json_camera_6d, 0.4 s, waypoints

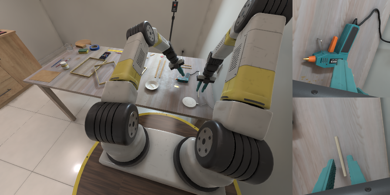R 410 -58 869, 0 67 75, 97 18 -17, 27. L 306 -192 947, 61 60 52, 77 -30 -55, 0. Camera 650, 0 -66 -75
{"right": {"position": [0.410, -0.058, 0.869], "rotation": [0.250, -0.722, 0.645, 0.968, 0.185, -0.168], "gripper": 0.027}, "left": {"position": [0.306, -0.192, 0.947], "rotation": [0.178, -0.736, 0.653, 0.775, -0.305, -0.554], "gripper": 0.000}}

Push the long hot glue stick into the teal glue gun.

{"right": {"position": [0.410, -0.043, 0.890], "rotation": [0.236, -0.727, 0.645, 0.972, 0.176, -0.157], "gripper": 0.019}, "left": {"position": [0.309, -0.170, 0.962], "rotation": [0.190, -0.732, 0.654, 0.777, -0.295, -0.556], "gripper": 0.000}}
